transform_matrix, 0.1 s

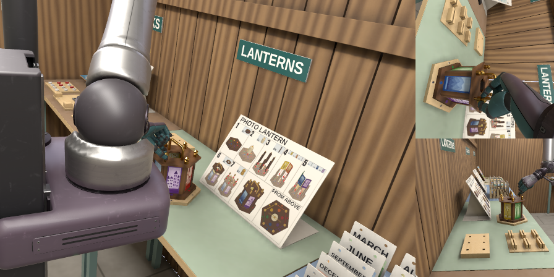R 346 398 167, 61 -29 -74, 49 87 6, 2, tips 15 33 124, 16 56 125, 7 43 66, -9 40 59, -20 38 56. Base. Camera -83 -518 646, 50 78 -37, 87 -47 16
matrix: -0.629 0.487 0.605 0.346 0.398 0.871 -0.287 0.398 -0.667 0.060 -0.743 0.167; gripper: 0.002; thumb: 0.015 0.033 0.124; index: 0.016 0.056 0.125; middle: 0.007 0.043 0.066; ring: -0.009 0.040 0.059; little: -0.020 0.038 0.056
base: 0.000 0.000 0.000

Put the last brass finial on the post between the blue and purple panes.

matrix: -0.629 0.487 0.605 0.346 0.398 0.871 -0.287 0.398 -0.667 0.060 -0.742 0.161; gripper: 0.000; thumb: 0.016 0.045 0.120; index: 0.018 0.045 0.121; middle: 0.007 0.043 0.067; ring: -0.010 0.040 0.059; little: -0.019 0.038 0.057
